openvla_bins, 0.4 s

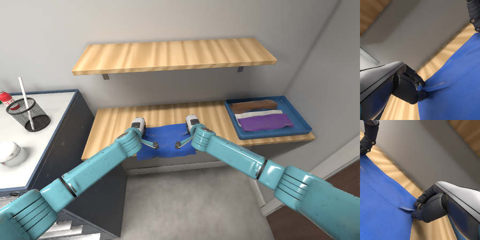R 46 44 760, -3 39 92, -10 -92 38, 14, tips 15 33 126, 22 61 127, 3 64 126. L -170 56 749, -4 39 92, 10 92 -39, 16, tips 15 -32 125, 21 -63 127, 4 -64 127. Base. Camera 613, 0 -67 -74

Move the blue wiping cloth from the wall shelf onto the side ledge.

128 127 124 126 128 128 163 128 120 126 127 132 127 128 130 126 128 126 125 126 128 128 161 128 134 127 128 126 127 128 129 126 128 128 128
